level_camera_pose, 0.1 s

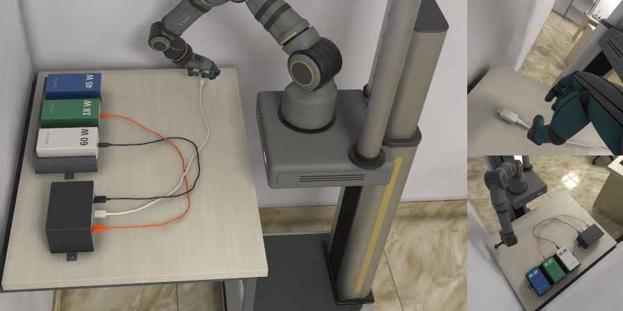R -30 1230 1574, 5 95 30, 99 0 -15, 15, tips 14 20 91, 14 59 92, 6 36 63. Base. Camera 1281, 3 70 71, 100 -5 0
R493807643505595530599500485015t500500500i500500500m500500500 B500500500

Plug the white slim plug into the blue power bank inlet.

R492814648504595530599500489016
